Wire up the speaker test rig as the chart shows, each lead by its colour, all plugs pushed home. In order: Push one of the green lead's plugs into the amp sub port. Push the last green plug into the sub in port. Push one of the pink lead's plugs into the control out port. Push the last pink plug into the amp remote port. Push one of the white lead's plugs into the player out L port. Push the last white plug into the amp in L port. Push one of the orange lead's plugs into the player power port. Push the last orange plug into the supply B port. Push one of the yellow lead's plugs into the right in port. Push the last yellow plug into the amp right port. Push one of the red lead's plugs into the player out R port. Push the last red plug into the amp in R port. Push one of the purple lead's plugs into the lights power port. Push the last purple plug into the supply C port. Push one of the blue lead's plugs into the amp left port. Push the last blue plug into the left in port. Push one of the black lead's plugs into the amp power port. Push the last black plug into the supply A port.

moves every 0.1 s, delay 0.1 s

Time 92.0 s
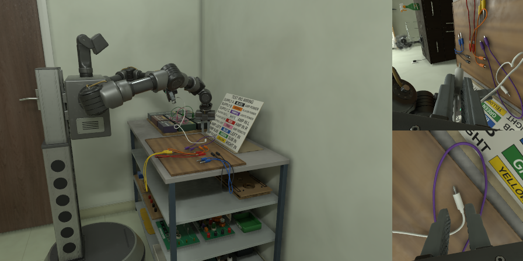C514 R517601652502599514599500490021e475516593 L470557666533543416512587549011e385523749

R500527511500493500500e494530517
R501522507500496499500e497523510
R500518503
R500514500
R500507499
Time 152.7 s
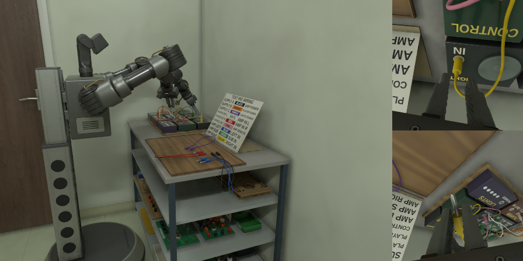C514 R467564657511586550402500522013e479494566 L504584718549586511478500598022e413507725

L473442492497502501506e471463506
L467447482489504501500e463471515
L460457470479508501500e457487526
L454473458467512502500e454511538
L451485450459515503500e455532544
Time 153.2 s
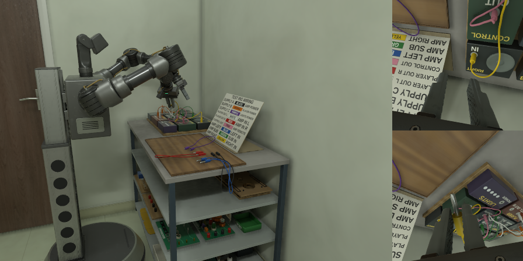C514 R467564657511586550402500522013e479494565 L487559708549586489487520597028e396493732

L449489447455517503500e458548544
L450489446456517502500e463554537
L458493445461516501500e476553526
L469499445468513501500e492546514
L488509448480508501500e511533503
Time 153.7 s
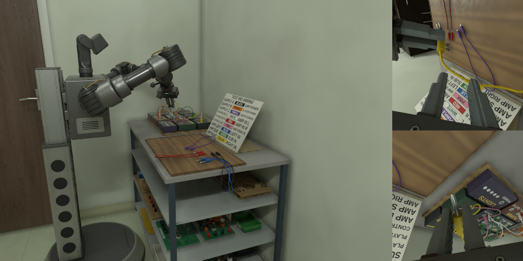C514 R467564657511586550402500522013e479494565 L464554680536554424509579560028e376515750

L504516455491504501500e524520495
L507512471e520509494
L503505488e508503497
hold
hold
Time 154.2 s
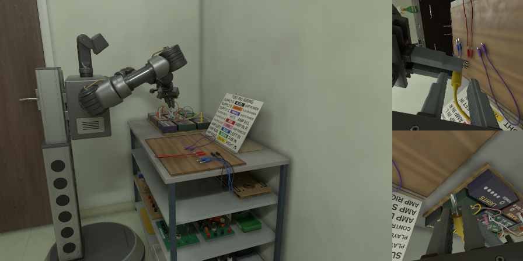C514 R467564657511586550402500522013e479494565 L465559664532544416511586549028e382524750

hold
hold
L501501499
L501501500
hold
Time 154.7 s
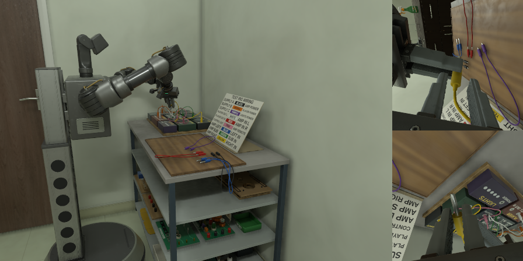C514 R467564657511586550402500522013e479494565 L465559664532544416511586549028e382524750

L500500500
hold
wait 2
R500500500502500499500 L505502493499499500500
R500500501503500499500 L510505487
L510505487
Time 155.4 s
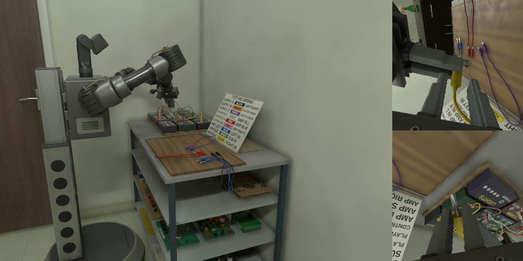C514 R467564657512585551403500522013e479494565 L466560663532543416511587548028e383524749

L507502492
hold
hold
L499500500500500499491
hold
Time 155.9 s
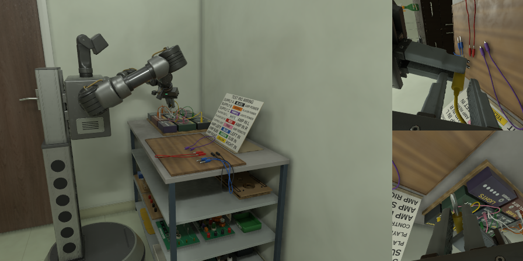C514 R467564658512585552402500522013e480495565 L469560660533543416511587548028e387525748

L500500500500500500500
hold
hold
L500500500500500500481
hold
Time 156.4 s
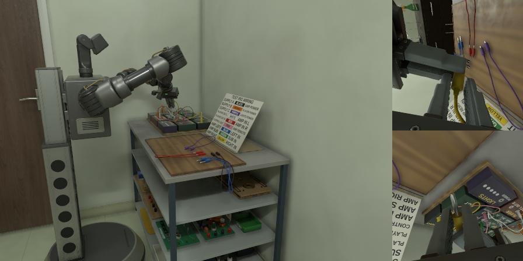C514 R467564658512585552402500522013e479495565 L469561660533543416511587548015e387525748

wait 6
L499499500
hold
hold
hold
R501500500500500500515
hold
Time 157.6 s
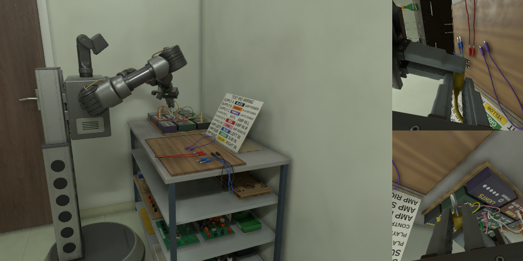C514 R467564658512585552402500522013e479495565 L468560660533543416511587549013e387525748

hold
hold
hold
hold
R499493495 L501496506
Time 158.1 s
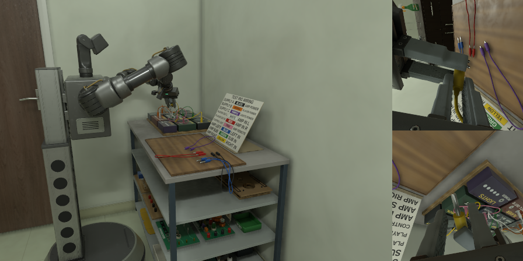C514 R467564658512585552402500522028e479495565 L468560660533543416511587548013e387525748

R497481486500499499500 L504491517501500500500
R502485474496488495497 L508490533509502497500
R514507462490471489500 L511496548521504492500e494464496
R525527455485459485500 L513502558530505489500e496454491
R530535454484455484497 L515505564536505488500e498452487
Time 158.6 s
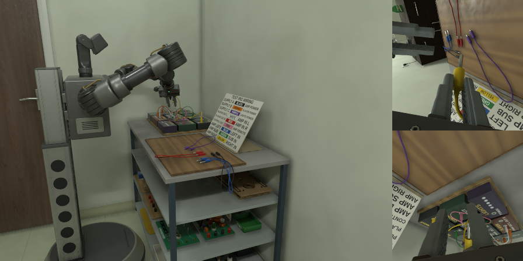C514 R471563646508588547401512494025e480492556 L471558676533556424519575563013e385518748

R529535455484454484495 L515505567538505488500e500455484
R528535455484453484500 L514504569538505487500e500459483
R528534454485452486500 L514503569535503488500e499469486
R528533455486452490500e502505489 L515502568531498490500e498478490
R529534454487451493500e502505493 L516502568524491494500e500487493
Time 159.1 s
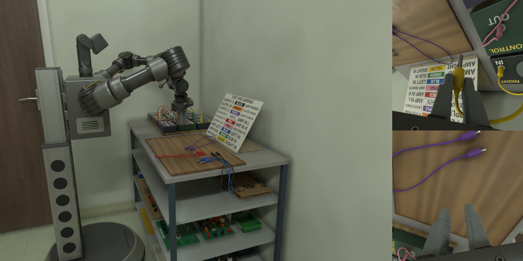C514 R487581622502597526445523419020e484497545 L478560711543584466534519592014e384498741

R529534455487450495500e502505498 L515501567514483497500e503501499
R529534455487450495500e502505503 L513509561507477499500e505511504
R528532456487450495500e505511504 L510524550503474500500
R522525465490461496500e506514502 L507536534502474500500
R512513481495480498500 L503544517501478500500
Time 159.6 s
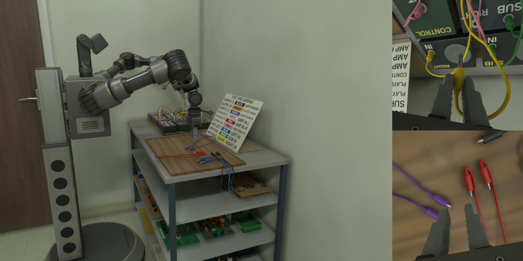C514 R502598599499600503531503405020e485500544 L483567741550587499500501600014e385499741

R503503495 L501546506501484499500
R499499500 L499548502501490499500
L499536501500495500500
L499518500
L500504500500499500500
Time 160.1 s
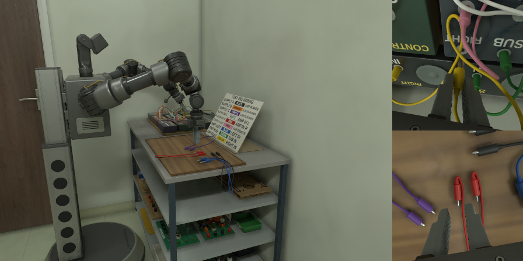C514 R504600597500600501540501408020e486503544 L484588744549586510479501598014e390511743

L499499499
hold
R499507500499504500500 L500500501497500500500
R498520499499510500500 L500502503493500499500e494503504
R497527499499512500500 L500503504489500499500
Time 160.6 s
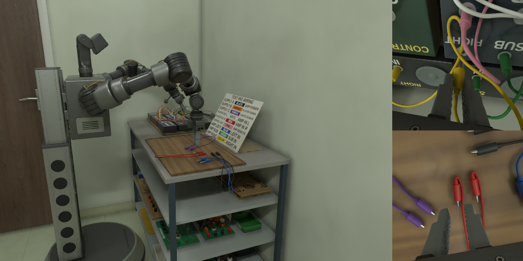C514 R504602597500600500536500407020e486503544 L483588744550586508479503598014e390512744

R498525499500509500500 L500503505488500499500
R499518500500505500500 L500503504489500499500
R499515500 L499503503492500499500
R500510500 L500503501496500499500
Re502507497 L500504500
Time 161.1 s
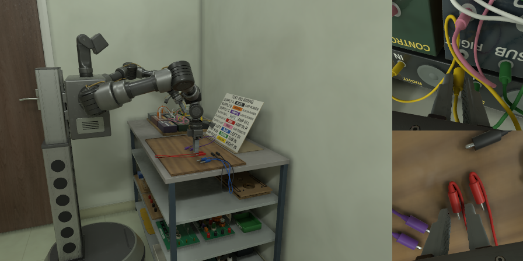C514 R503613597499600499525499403020e489511545 L483590746552585493479520596014e387516746

L500504499
hold
L500501500
hold
R500500500500500500480
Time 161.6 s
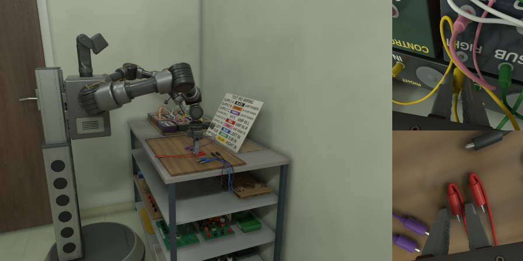C514 R503614596500600499525500403020e490513545 L483591746552585493479521596014e386517747

hold
hold
hold
hold
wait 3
R499479501501499500500 L500501498505500500500
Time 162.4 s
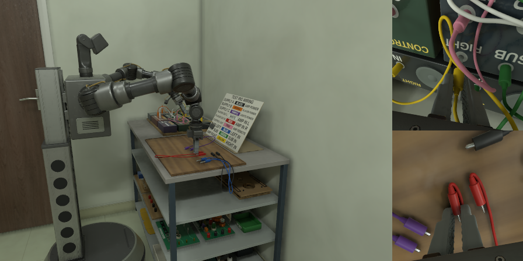C514 R503614596500600499525500403011e490513545 L483591746552585493479521596014e387517747

R497458505501497499500 L500501495511500501500
R490448518504490497500 L500501494514500501500
R482452531507483496500 L500503494513500501500
R478454541509479495500e487469505 L500510496508500501500
R476455545510476494500e486470508 L500516498e504511500
